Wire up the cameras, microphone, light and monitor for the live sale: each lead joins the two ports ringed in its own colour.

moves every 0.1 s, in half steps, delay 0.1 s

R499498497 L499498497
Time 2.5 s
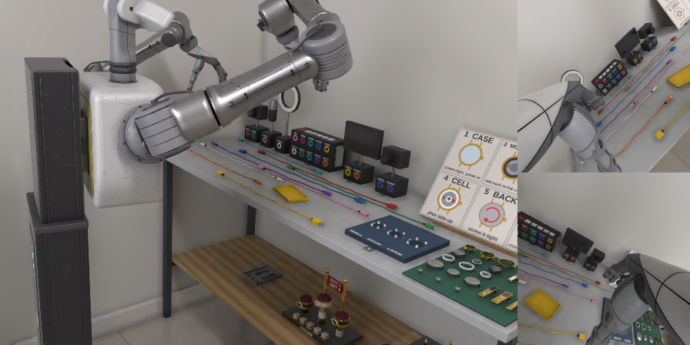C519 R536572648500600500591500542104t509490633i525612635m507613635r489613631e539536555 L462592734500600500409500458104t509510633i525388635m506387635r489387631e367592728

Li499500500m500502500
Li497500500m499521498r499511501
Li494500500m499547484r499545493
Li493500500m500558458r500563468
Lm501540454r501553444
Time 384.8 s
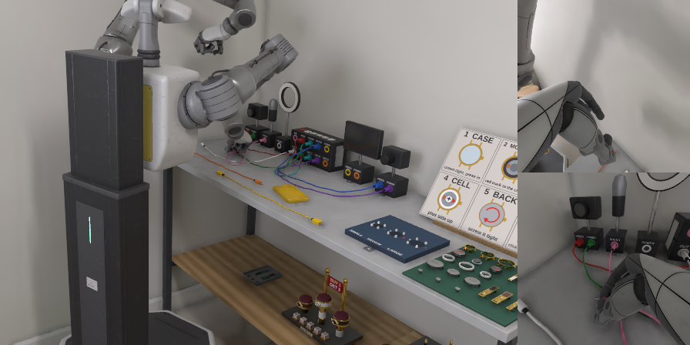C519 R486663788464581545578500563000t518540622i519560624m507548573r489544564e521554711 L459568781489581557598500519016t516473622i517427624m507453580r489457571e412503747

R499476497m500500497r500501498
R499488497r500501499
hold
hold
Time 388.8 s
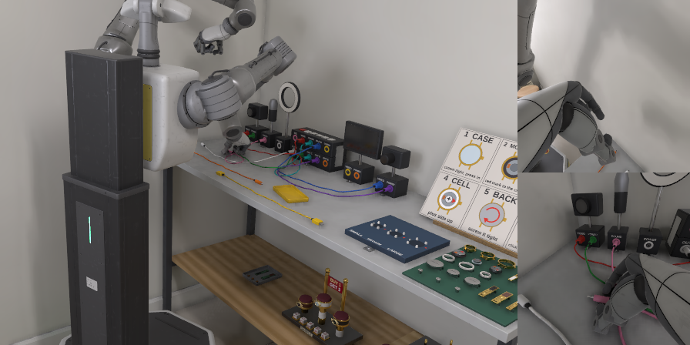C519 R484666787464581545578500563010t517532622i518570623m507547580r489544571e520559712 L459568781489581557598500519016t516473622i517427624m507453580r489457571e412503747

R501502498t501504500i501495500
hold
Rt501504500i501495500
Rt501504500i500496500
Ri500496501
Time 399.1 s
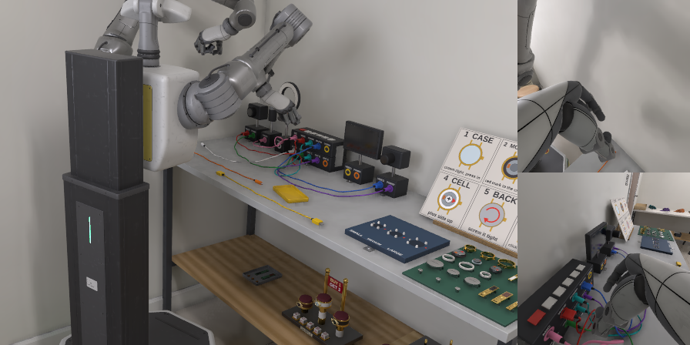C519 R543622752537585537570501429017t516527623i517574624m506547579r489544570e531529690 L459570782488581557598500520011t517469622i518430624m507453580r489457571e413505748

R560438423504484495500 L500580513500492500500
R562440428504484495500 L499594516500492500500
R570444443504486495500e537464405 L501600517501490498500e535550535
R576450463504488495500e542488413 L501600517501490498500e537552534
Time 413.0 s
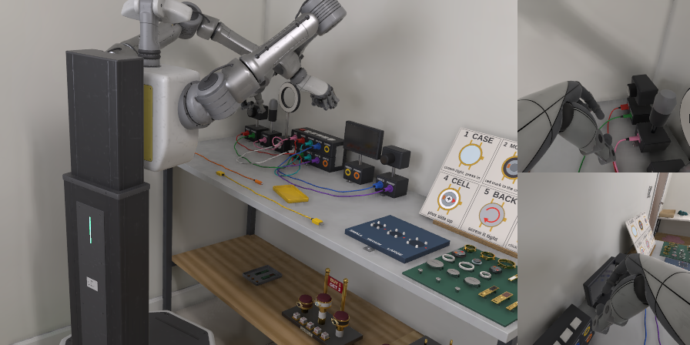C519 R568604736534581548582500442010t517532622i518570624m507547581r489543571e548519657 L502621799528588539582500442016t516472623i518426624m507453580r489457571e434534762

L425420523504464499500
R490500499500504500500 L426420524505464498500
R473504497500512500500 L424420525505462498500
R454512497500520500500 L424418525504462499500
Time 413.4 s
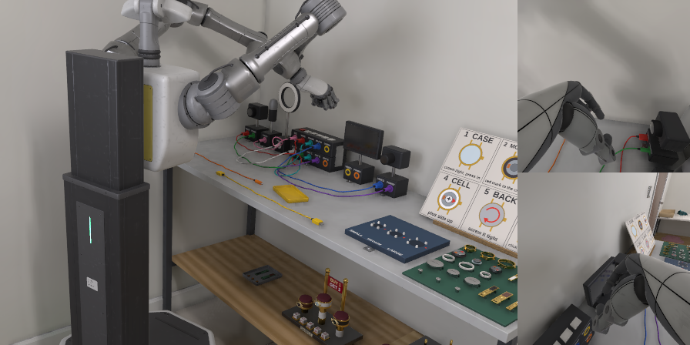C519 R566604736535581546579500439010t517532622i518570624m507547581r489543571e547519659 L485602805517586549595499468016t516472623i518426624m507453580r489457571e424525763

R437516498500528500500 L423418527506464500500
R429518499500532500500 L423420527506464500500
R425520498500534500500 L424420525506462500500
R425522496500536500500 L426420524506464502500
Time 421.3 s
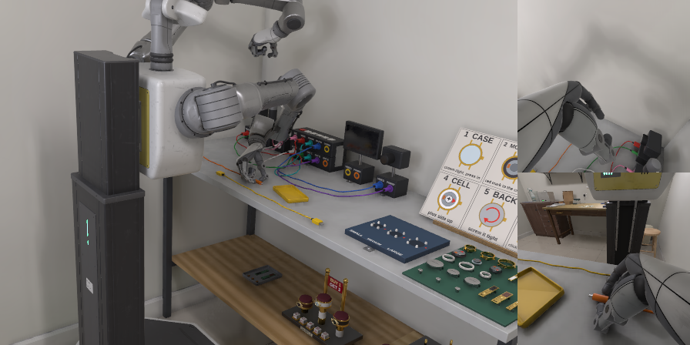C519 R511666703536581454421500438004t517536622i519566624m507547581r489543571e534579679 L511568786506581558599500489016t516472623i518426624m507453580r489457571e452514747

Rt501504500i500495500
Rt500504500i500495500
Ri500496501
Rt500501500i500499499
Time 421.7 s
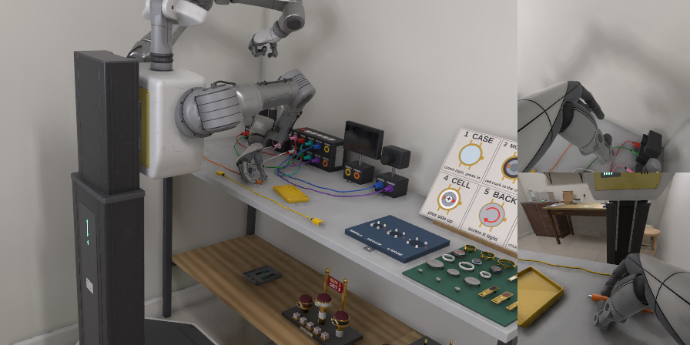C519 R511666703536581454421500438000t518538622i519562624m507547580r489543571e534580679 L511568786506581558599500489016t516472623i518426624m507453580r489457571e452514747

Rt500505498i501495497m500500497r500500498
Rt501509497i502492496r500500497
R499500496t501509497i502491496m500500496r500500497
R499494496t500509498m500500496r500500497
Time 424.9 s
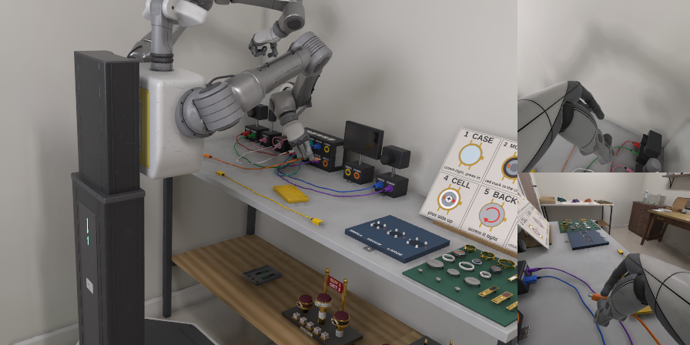C519 R560643703550587503507500400000t518541622i519560623m507549568r489547560e543549665 L511568786506581558599500489016t516472623i518426624m507453580r489457571e452514747

R544498496501464503500t505534479
R541498497499464502500t505534479
R541498497499466502500t505534479
R541502497499466502500t505534479
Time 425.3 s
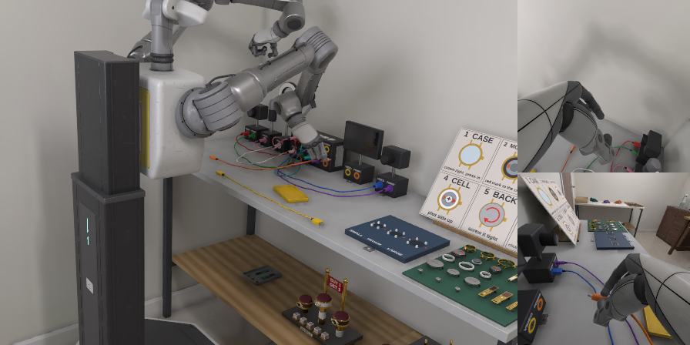C519 R568643704546588514529500404000t518541622i519560623m507549568r489547560e546545660 L511568786506581558599500489016t516472623i518426624m507453580r489457571e452514747

R544510496499466502500t504532481i507471478
R546524496499468502500t504532481i507470478
R546538496499470502500t505534479i508469476
R544546502499474502500t505534479
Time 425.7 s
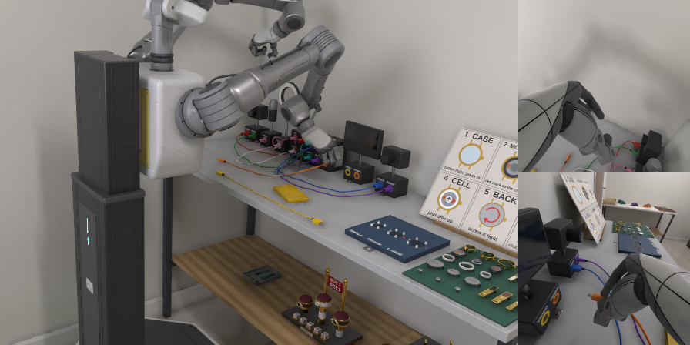C519 R577649704540589523551500414000t518541622i519560623m507549568r489547560e550545655 L511568786506581558599500489016t516472623i518426624m507453580r489457571e452514747

R544546508499480502500t505534479
R544538515500488500500t505534479
R542528520500494500500t505534479
R536522525t505534479
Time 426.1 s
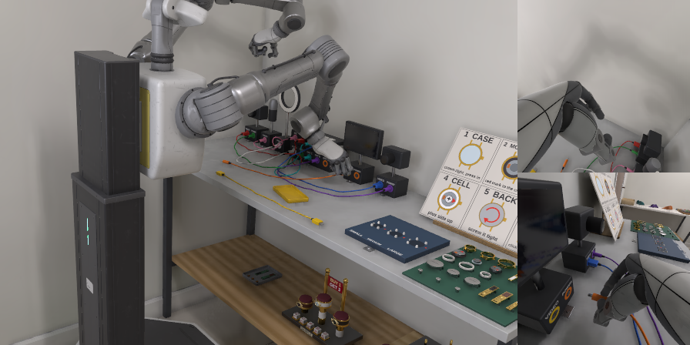C519 R587657707537589526559499420000t518541622i519560623m507549568r489547560e553553655 L511568786506581558599500489016t516472623i518426624m507453580r489457571e452514747

R530516523t505534479
R519508513t505534479
Rt504532481i507471479
Rt504529483i506473481m500500499
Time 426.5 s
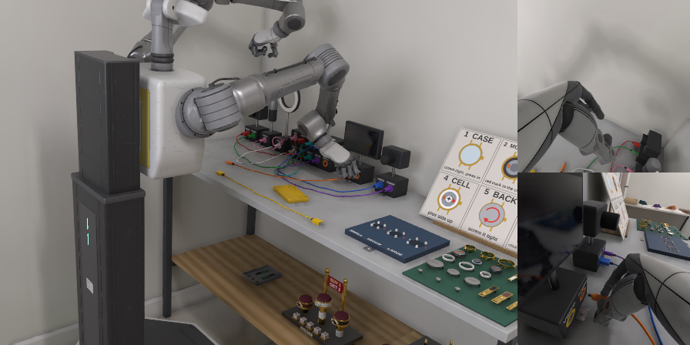C519 R591660710536589526560499420000t518541622i519560623m507549568r489547560e554557657 L511568786506581558599500489016t516472623i518426624m507453580r489457571e452514747

Rt503524487i505478486m500500498r500501499
Rt502519490i504482490
R504500501499498502500t502516492i503486492
R508500503496496505500t502516492
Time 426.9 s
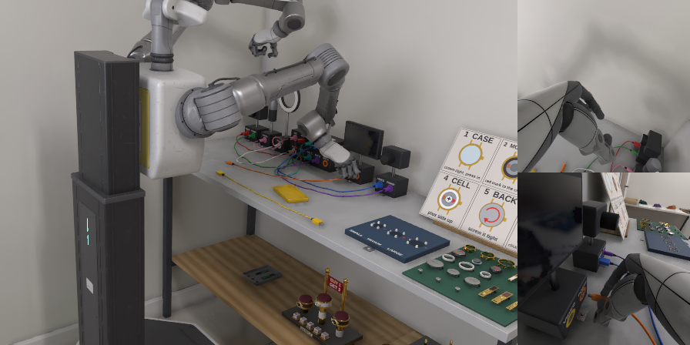C519 R592660711536589527560500420000t518540622i520560623m507549566r489547559e554557657 L511568786506581558599500489016t516472623i518426624m507453580r489457571e452514747

R509498505t502516492m500500501r500499501
R509498505499498502500t502516493i499485492
R509498505t502516493
R509496505t502518492i498484491
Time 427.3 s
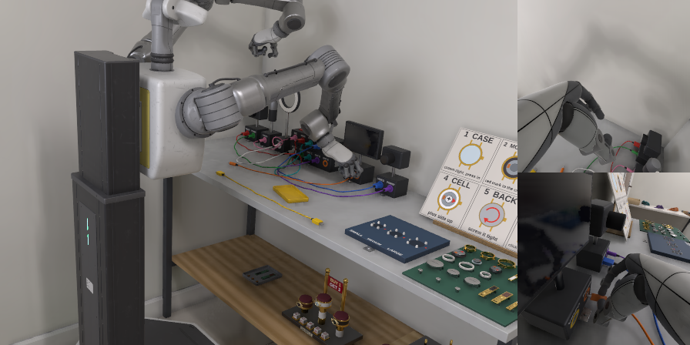C519 R593660712534591526561500421000t518540622i524560623m507549567r489547560e554558656 L511568786506581558599500489016t516472623i518426624m507453580r489457571e452514747

R508498507t503522489i499481488m500500501
R508498507t504525487i501477485
Rt505528484i503474481
R502498501t505532481i505471478
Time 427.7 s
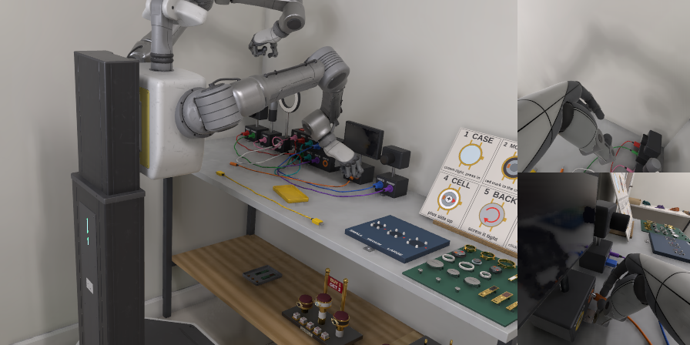C519 R595660713534591526561500421000t518540622i519561624m507549568r489546560e554559657 L511568786506581558599500489016t516472623i518426624m507453580r489457571e452514747

Rt506534478i508468474
Rt506534479
R501500498t506534479
R494498494t506534479
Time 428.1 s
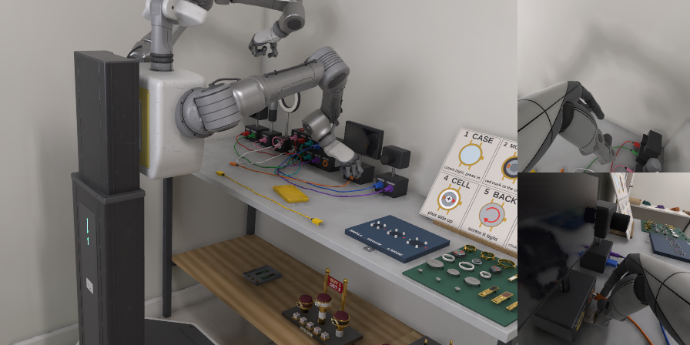C519 R595660713534590526561500421000t518540622i519561624m507549568r489546560e554559657 L511568786506581558599500489016t516472623i518426624m507453580r489457571e452514747

R489498488t506534479
R486498487t506534479e497496503
R486498487t505529483i507472480m500500499e497496503
R488496492t504525486i505476484m500501498r500501498e499502504
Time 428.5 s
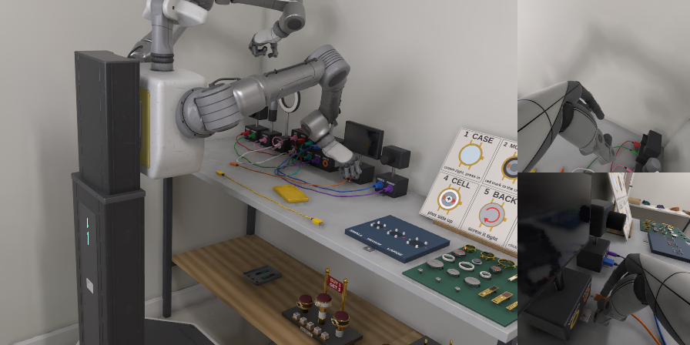C519 R592660711534590526561500421000t518541622i519561624m507549568r489546560e554557656 L511568786506581558599500489016t516472623i518426624m507453580r489457571e452514747

Rt503520490i504481489m500501497e501508503
Rt503516492i503485491m500500499r500501499
Rt503516492m500499501r500500501
hold
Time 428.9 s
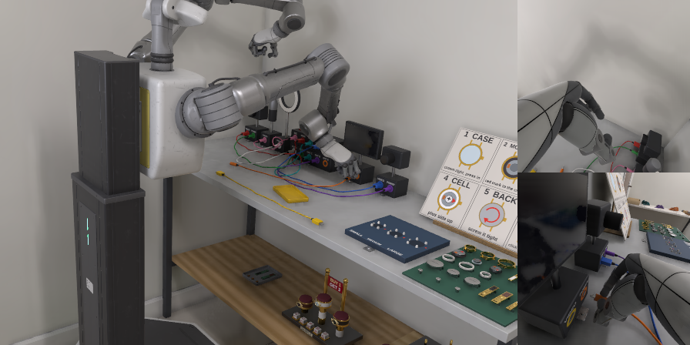C519 R592660711534590526561500421000t518541622i520561624m507549566r489547559e554557656 L511568786506581558599500489016t516472623i518426624m507453580r489457571e452514747

R499498497
hold
R500498500499500502500
R503498503496500505500
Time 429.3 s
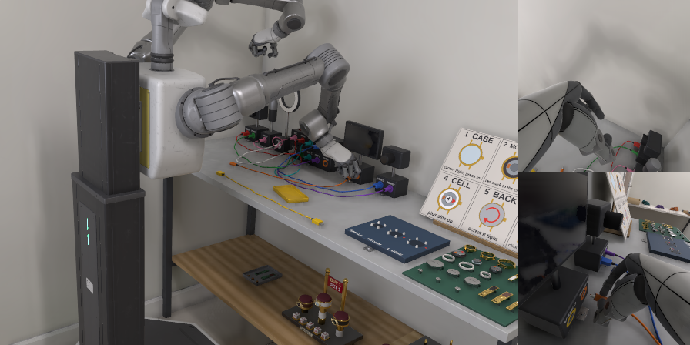C519 R592660711533591526561500421000t518541622i521561624m507549567r489547559e554557656 L511568786506581558599500489016t516472623i518426624m507453580r489457571e452514747

R507498504496500507500
R507496504496500507500
R505496504
R506496506
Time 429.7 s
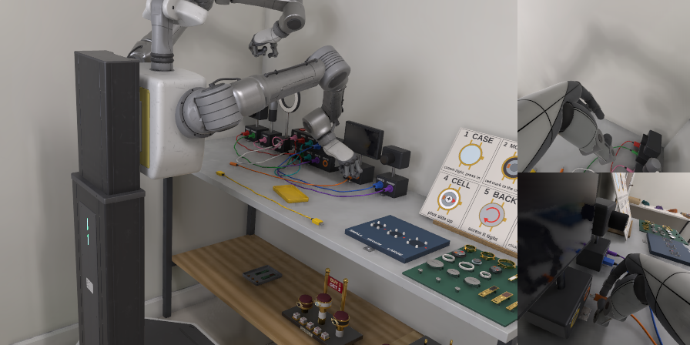C519 R593660712529593523561500421000t518540622i521561624m507549567r489547559e555558656 L511568786506581558599500489016t516472623i518426624m507453580r489457571e452514747

R507500504
R507502498
R504504495t504518492i502483490m500500501
R504504493t504521489i502480487r500499501
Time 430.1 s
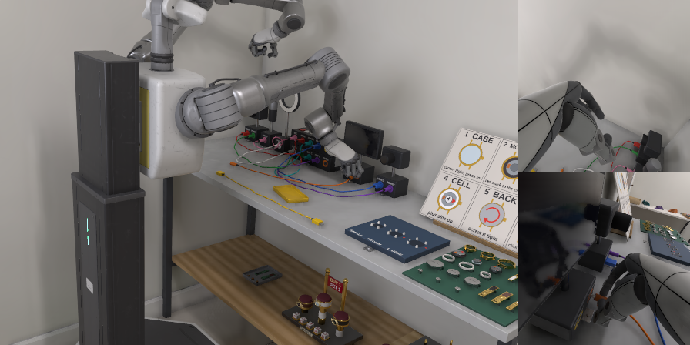C519 R595660712529593523561500421000t518540622i519561624m507549567r489547559e555559656 L511568786506581558599500489016t516472623i518426624m507453580r489457571e452514747

R505502498
R504498501t504517492i503486492
R503496503t504520490i503482489
R504494506t505523488i504478486
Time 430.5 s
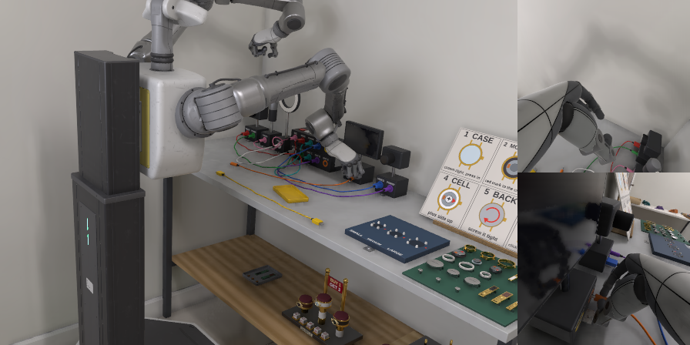C519 R595661713529593523561500421000t518540622i520561624m507549568r489546560e555560656 L511568786506581558599500489016t516472623i518426624m507453580r489457571e452514747

R506496506t505527485i504476483
R505496504t506530483i507473481
Rt506533480i507471478
Rt507534479i508470476
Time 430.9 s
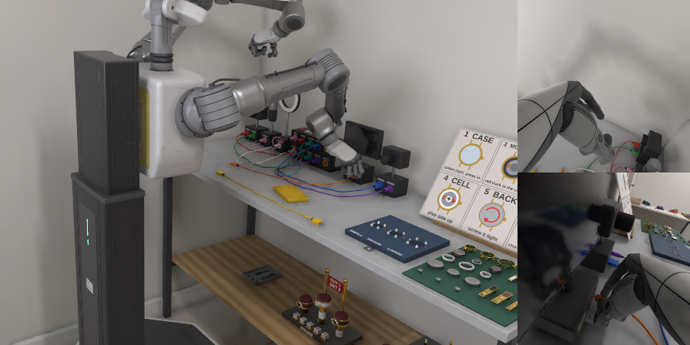C519 R595660713529593523561500421000t518540622i519560623m507549568r489546560e555560657 L511568786506581558599500489016t516472623i518426624m507453580r489457571e452514747

Rt507534479
Rt507534479
hold
R503498499
R506500502
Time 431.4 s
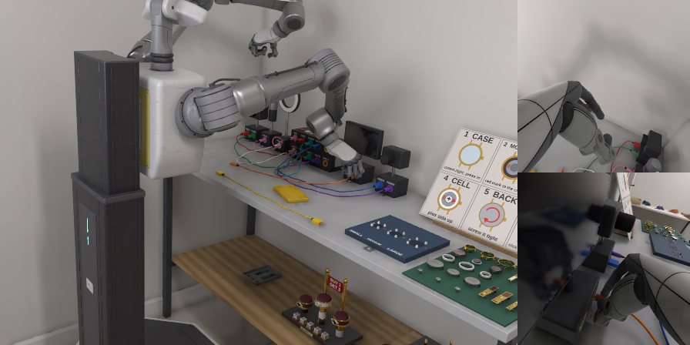C519 R596660714529593523561500421000t518540622i519560623m507549568r489546560e555560657 L511568786506581558599500489016t516472623i518426624m507453580r489457571e452514747

R509500505
R513500506
R512500508
hold
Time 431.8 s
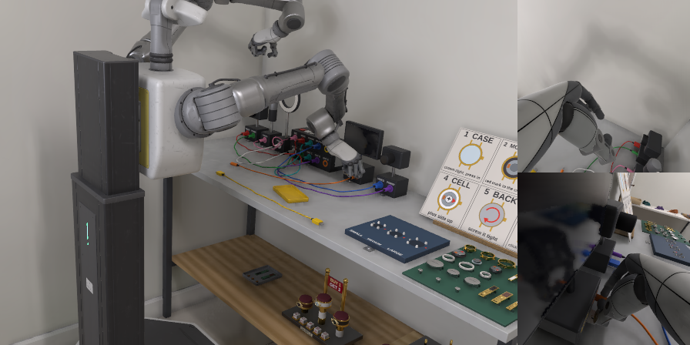C519 R596660714529593522561500421000t518541622i519560623m507549568r489546560e555562657 L511568786506581558599500489016t516472623i518426624m507453580r489457571e452514747

Rt505533480i508469475
Rt505533480
Rt505533480
R508498503t505533480
R503498499t505533480
R498498495t505533480
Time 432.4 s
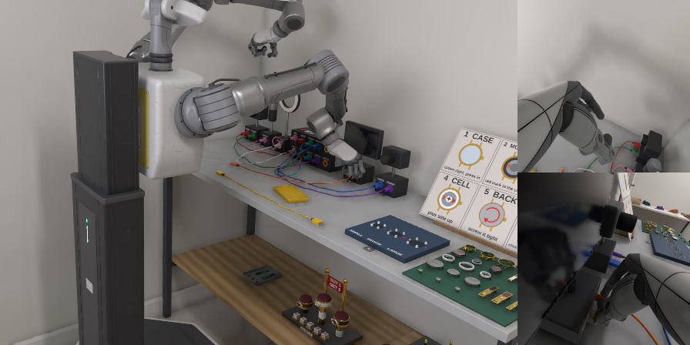C519 R596660714529593523561500421000t518541622i519560623m507549568r489546560e555561657 L511568786506581558599500489016t516472623i518426624m507453580r489457571e452514747

Rt505533480
Rt505533479
Rt505533480
Rt504531482i507471478
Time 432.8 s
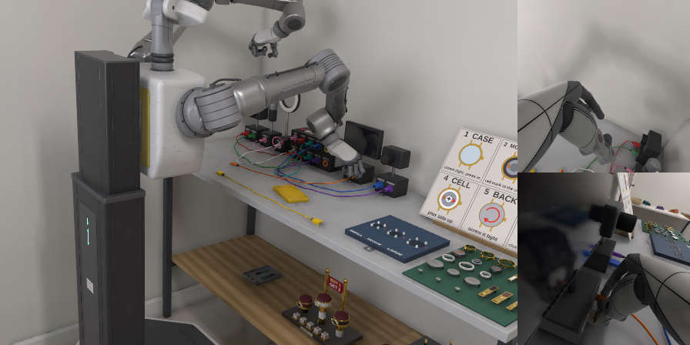C519 R596660714529593523561500421000t518541622i519560623m507549568r489546560e555561657 L511568786506581558599500489016t516472623i518426624m507453580r489457571e452514747

Rt502521490i504480488 Lt501497500i500503500
Rt500505498i501495498 Lt500497499i500502499
R499498497t500499500i500501500 Lt501488497i502512496m500500498r500499499
Lt500499500i500502500m499500500r500500501
R495494496t500499500i500501500 L498506493500498500500r500500501
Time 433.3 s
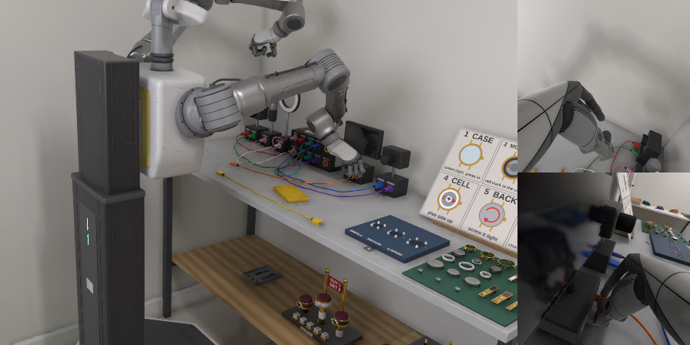C519 R596660714529593523561500421000t518539622i519561623m507549568r489546560e555561657 L511568786506581558599500489004t517464621i519434622m507453579r489456571e452514747

R487476489i500501500 L497530484500490500500m500500501
R479456480t499497500i499504500 L493554470500482500500
R474442472503502499500t499493500i499508500m500499505r500498504 L490572461500474500500
R473434461503506499500t498490500i498510500m500498508r500497507 L488584454500470500500
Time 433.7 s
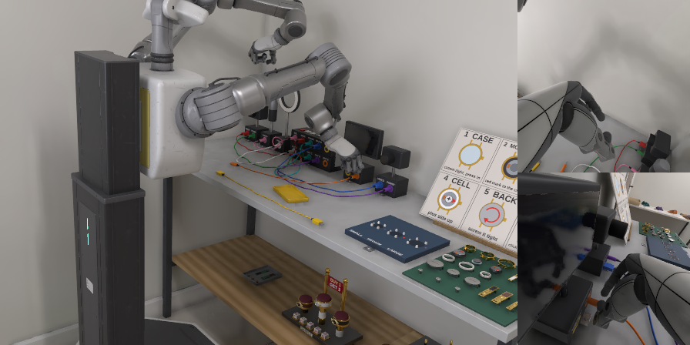C519 R592653710530592524561500421005t517536622i519566623m507548569r489546561e555553653 L510578781499581558600500501011t517469622i518430623m507453580r489457572e456518748

R480428447501512498500i499508500m500498508r500497507e497436465 L487590451500468500500
R486422434501516496500m499500506r500499506 L487590451500468500500
R492422423502520494500m499500504r500500504 L488590454498468499500
R497426416502524494500m500500503 L488590454498468499500e537554510
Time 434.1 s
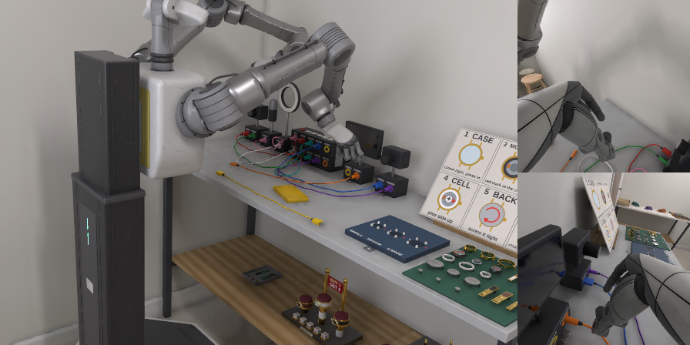C519 R589637698535591522553500415016t516528622i518573623m507547578r489543570e554538643 L507598771486581557597500524011t517469622i518430623m507453580r489457572e463528751

R501434411502528494500m500500502e520470429 L488590454498468499500
R504440406503532492500 L486588453498470499500
R510450402503534492500r500500501 L488590454498470499500
R513452401503534492500 L488590454498468499500
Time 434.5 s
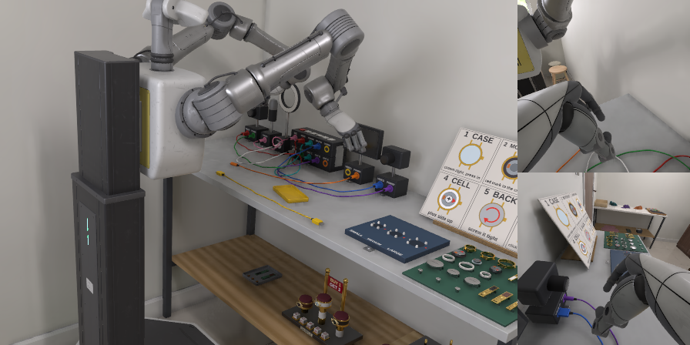C519 R591623676545588515531501405016t516528622i518574623m507547580r489543571e557530628 L504619760472581552588500548011t517469622i518430623m507453580r489457572e469539754

R513454401501534492500e516490427 L486590455498468499500
R513454401501534490500e517498425 L485590457499468497500
R513456399501534490500 L486590455499468497500
R513454401499534489500 L488588456498468499500
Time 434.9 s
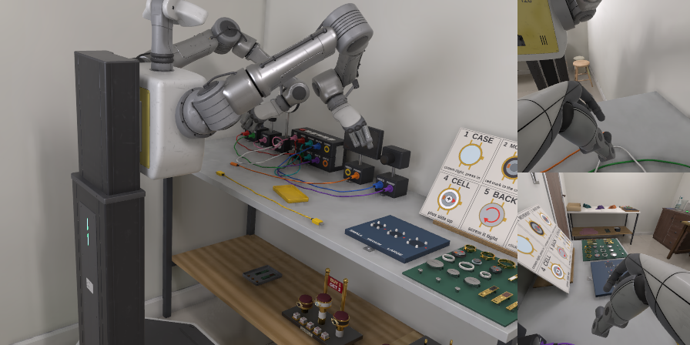C519 R594615657552585507511502401016t516528622i518574623m507547580r489543572e559527611 L501636751462581545576500565011t516469622i518430623m507453580r489457572e473552757

R511450405499534491500 L487588458498470499500
R508452414498530493500 L486584459499472497500
R504458432498524493500 L488568466499476497500e509548505
R502470452498518495500 L491548476501482498500e508538503
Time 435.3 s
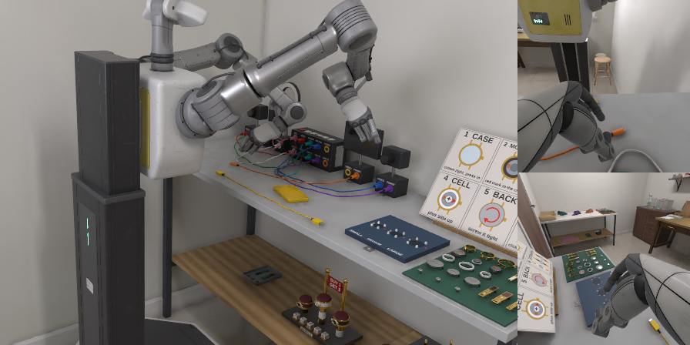C519 R596605638557582495489501401016t516528622i518574623m507547580r489543572e558523597 L498655742453581535560500580011t516469622i518430623m507453580r489457572e475564759

R500482477 L494524487e504522501
Le502510501
R498498499 L497498501498500499500
hold
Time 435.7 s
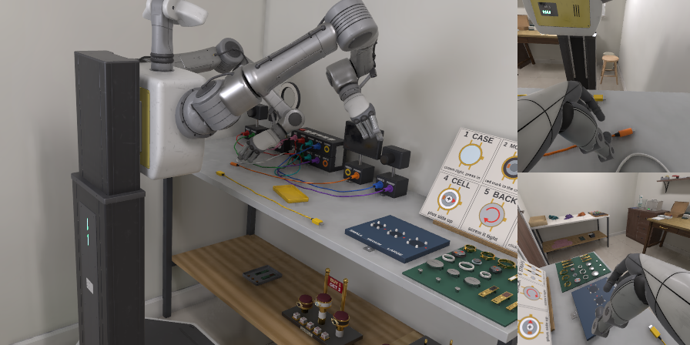C519 R596604636557582493487501401016t516528622i518574623m507547580r489543572e557523595 L498657741452581534558500581011t516469622i518430623m507453580r489457572e475566759

hold
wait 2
R496496501 L497498501
L497498503
hold
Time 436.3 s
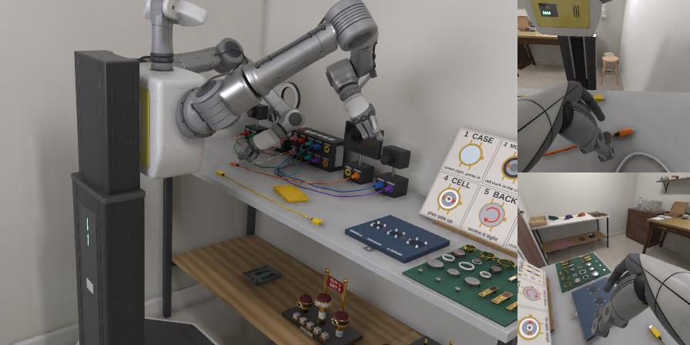C519 R596604636557582493487501401016t516528622i518574623m507547580r489543572e557523595 L498657741452581534558500581011t516469622i518430623m507453580r489457572e475567759

hold
hold
L482510511
L464520524e476522526
L459528528499498497500e467532535
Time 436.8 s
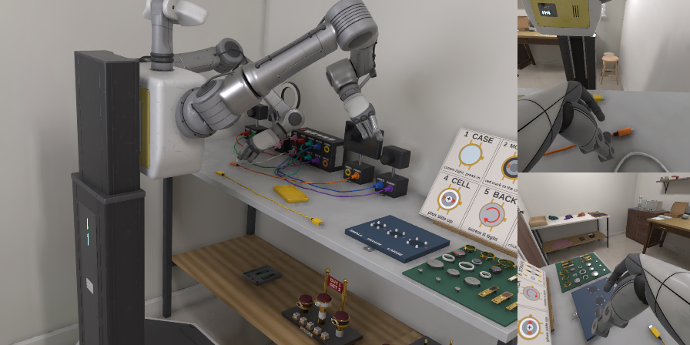C519 R596604636557582493487501401016t516528622i518574623m507547580r489543572e557523595 L496658743452581534558500581011t516469622i518430623m507453580r489457572e473568762

L464532526e474530527
L478534516e490526511
R498498499 L490530505e501528503
L498518499
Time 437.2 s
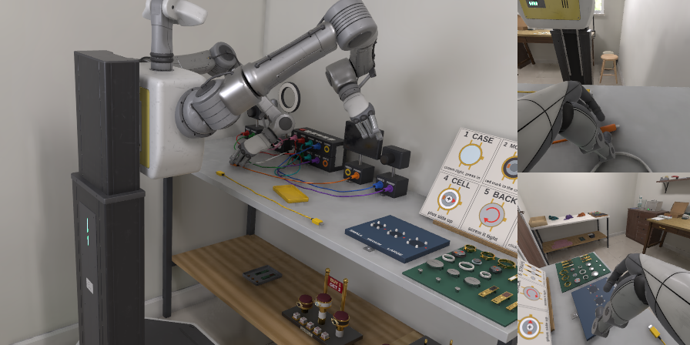C519 R596604637558581493487501401016t516528622i518574623m507547580r489543572e557523595 L490665747453582533558500582011t516469622i518430623m507453580r489457572e469573766

hold
Lt500500501
Lt500497500i500503500r500500499
Lt500493499i501507498m500500497r500500497
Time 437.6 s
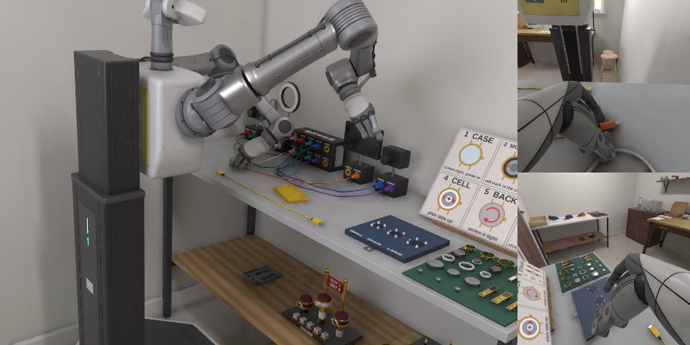C519 R596604636558581493487501401016t516528622i518574623m507547580r489543572e557522595 L490666747453582533557500582010t517468622i518430623m507453580r489457572e469574766

Lt501489497i502511496
L496502499t501490497i502510496m500500496r500500497
L496494499t500492498i501507498m500500497r500500497
L496486499t500493499m500500497r500500497
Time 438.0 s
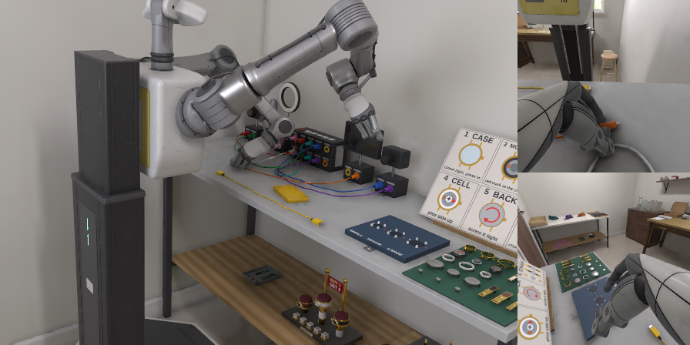C519 R596604636557582493487501401016t516528622i518574623m507547580r489543572e557522595 L490667747453582533558500582000t518461620i520439621m507453576r489457568e469573766

L496480499t500495499i500504499m500500497r500500497
L498476499t500498500i500502500m500500497r500499497
L498472499t500499500i500501500m500500497r500499497
L498470499t500498500i500502500m500500497
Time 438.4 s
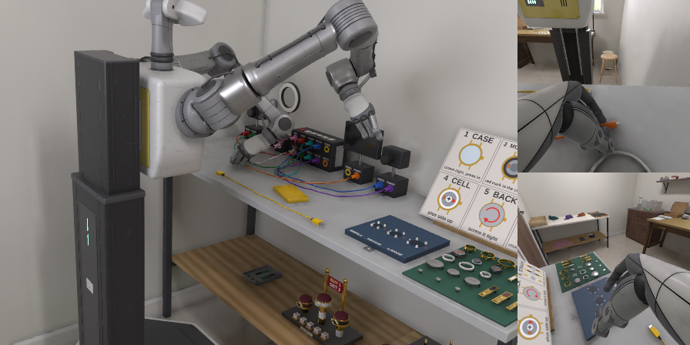C519 R596604636558581493487501401016t516528622i518574623m507547580r489543572e557522595 L490663747453582533558500582000t518461621i519438622m507453572r489456564e468570766

L498478499m500499498r500499498
hold
Lt500497499i500503499r500499499
L498500499t500496499
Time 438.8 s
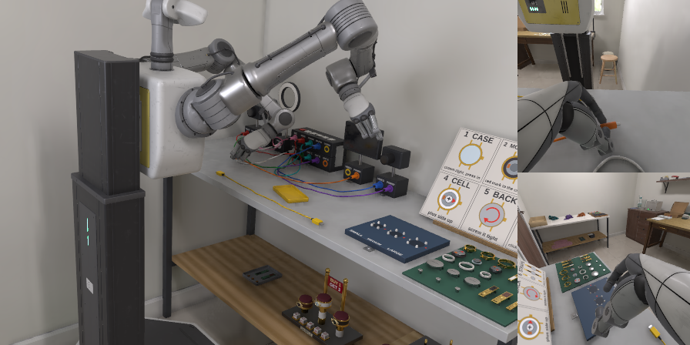C519 R596604636558581493487501401016t516528622i518574623m507547580r489543572e557522595 L490659747453582533558500582000t518461621i519438623m507452569r489455562e467568766

hold
hold
L512474496500502500500t500493498i501508497m500500501r500500501
L530448493500506500500t501487495i503513493
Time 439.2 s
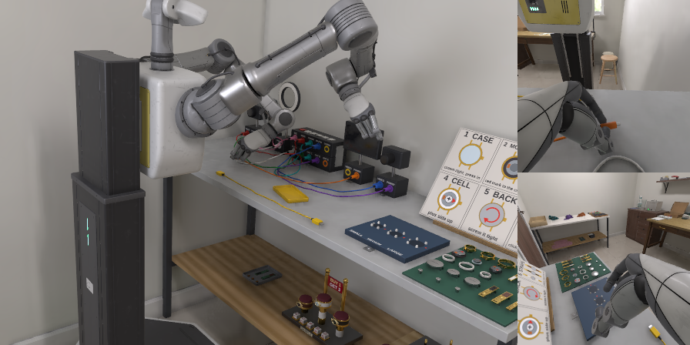C519 R596604637558581493487501401016t516528622i518574623m507547580r489543572e557522595 L491658747453582533558500582000t518460622i519438623m507452570r489454562e468568766

L544428490501508498500t501485494i503515492m500499500r500499500
L551418488499510497500t502484494i503515492m500499498r500499499
L557414488499512497500t501484493
L557420488498518499500t502482492i502517491r500500499
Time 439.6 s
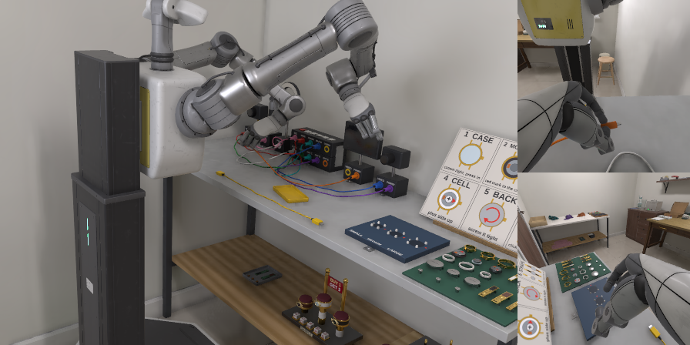C519 R596604636558581493487501401016t516528622i518574623m507547580r489543572e557522595 L502642745457583536564500577000t518460622i523439623m507451569r489453561e472560760

L553442486498528499500t502478490i500520488
L546466488500534500500t503475488i502523485e545488448
L540486488501538498500t504472485i504526482e543492449
L533494490499540497500t503476488i504522485m500500499r500499499
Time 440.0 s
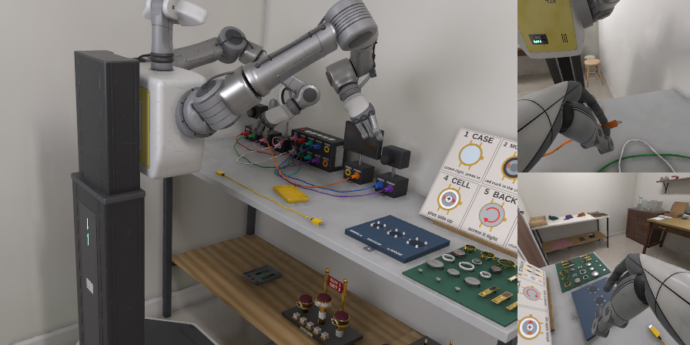C519 R596604636557582493487501401016t516528622i518574623m507547580r489543572e557523595 L513633743466583544579500561000t518459622i519439623m507451568r489454561e480556751

L532498492498540499500t502482491i503517489m500499498r500499498
L530500491498538499500t502484493i503515492r500500499
L530500491499538497500t502482492i503517490
L532498492499538497500t502482492i502516490m500501501
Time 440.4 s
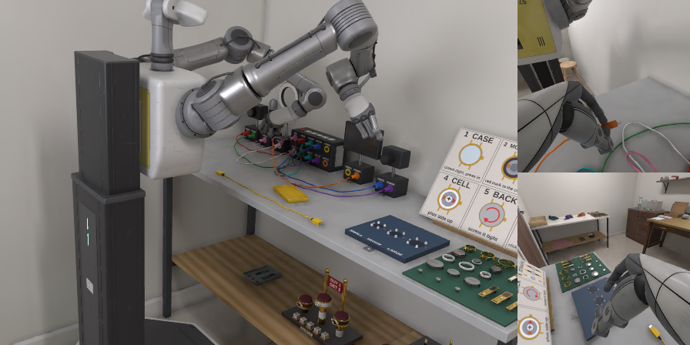C519 R596604636557582493487501401016t516528622i518574623m507547580r489543572e557523595 L521633741480584550593500536000t518460622i520439623m507450566r489453559e485555743

L532496492500538500500t502484492i502515491
L530498491500538500500t502484492i502515491
L530498493498538499500t503484493
L530498493498538499500i494514491r500500501
